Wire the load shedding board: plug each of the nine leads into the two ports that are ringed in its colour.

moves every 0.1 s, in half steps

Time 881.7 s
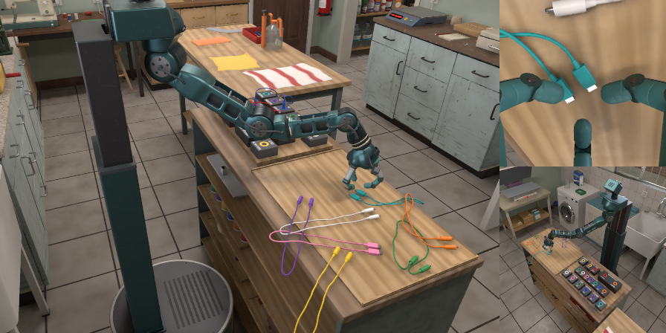C532 R592696522499600500406499534040t500472636i524514637m476514636e510646537

R510550485499494497500
R509554487
R503542493500498500500
R501528498
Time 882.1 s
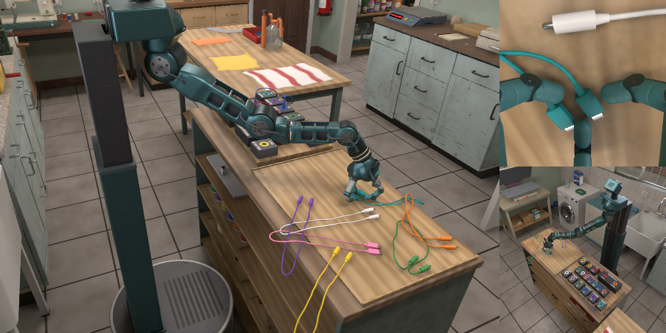C532 R593707520499600500405499531040t500472636i524514637m476514636e511644535

R500518500
hold
R500504500
Rt500505500i497498500m503498500
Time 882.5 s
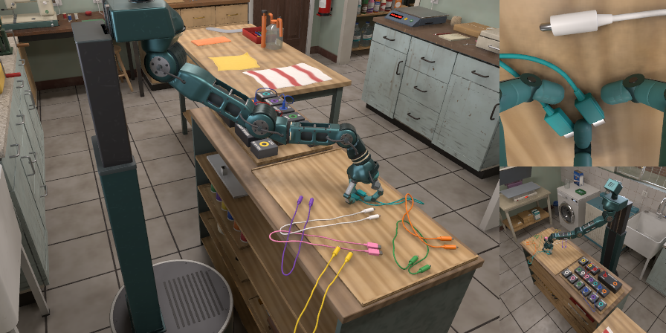C532 R593708520500600500405500531039t500472636i524514636m476514636e511644535

Rt500506500i496498500m504498500
hold
Rt500503500i496498500m504498500
Rt500502500i496498500m504498500
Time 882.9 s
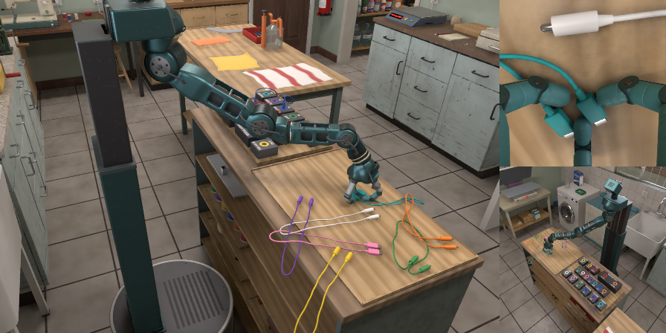C532 R593708520500600500405500531029t500478636i520511636m480512636e511644535

Rt500502500
Rt500503500i496498500m504498500
Rt500503500i496498500m504498500
Rt500503501i501500501m500500501
